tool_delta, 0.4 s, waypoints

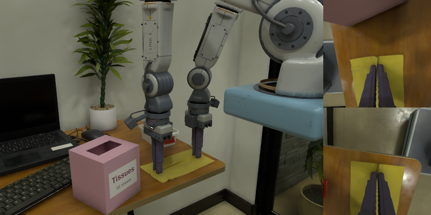R 110 370 771, 0 100 0, 61 0 -79, 3. L -12 370 677, 0 100 0, -61 0 79, 3. Camera 1134, 0 27 96, 100 0 0

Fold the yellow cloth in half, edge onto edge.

R502510469477501500502 L500490469524500500502
